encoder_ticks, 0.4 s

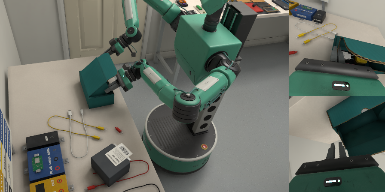R joints 126 31 -124 126 -130 68 123, 599 -118 141, 80 0 -60, 16 97 20, 14. L joints 100 32 -106 122 30 -84 105, 631 94 99, 88 3 -48, 5 -100 4, 2. Torso joints 492. Base. Camera 880 972 979, -33 -63 -70, -93 36 12
3484,2403,638,3486,566,2820,3448,14,3186,2414,841,3434,2385,1098,3238,2,492,0,0,2048

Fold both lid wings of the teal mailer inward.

3492,2438,671,3370,760,2757,3400,14,3187,2413,841,3431,2393,1099,3233,0,491,0,0,2048
